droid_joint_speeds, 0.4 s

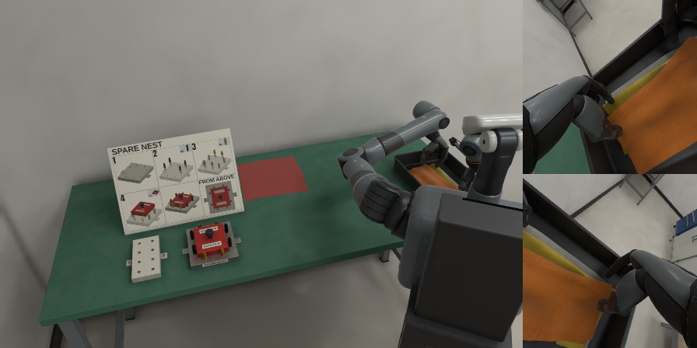R joints 115 43 -109 94 -80 76 -61, 511 -24 866, -16 21 -96, 59 -77 -26, 29, tips 16 15 124, 26 77 125, 6 44 75, -13 40 67. L joints 63 42 -45 84 74 -84 -6, 650 120 868, -16 21 -96, -59 76 27, 29, tips 17 -15 124, 26 -77 125, 6 -44 75, -13 -40 66. Torso joints 521. Base. Camera -801 132 1778, 73 36 -58, 41 -91 -6

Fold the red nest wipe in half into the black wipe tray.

[0.12, -0.04, 0.00, 0.01, -0.04, 0.13, 0.06, 0.70, 0.000, 0.000, 0.000, 0.000, 0.000, 0.000, 0.000, 0.000, 0.000, 0.000, 0.000, 0.000, -0.05, 0.08, 0.12, 0.12, 0.04, 0.07, 0.00, 0.70, 0.000, 0.000, 0.000, 0.000, 0.000, 0.000, 0.000, 0.000, 0.000, 0.000, 0.000, 0.000, 0.000, 0.000, 0.000, 0.000]
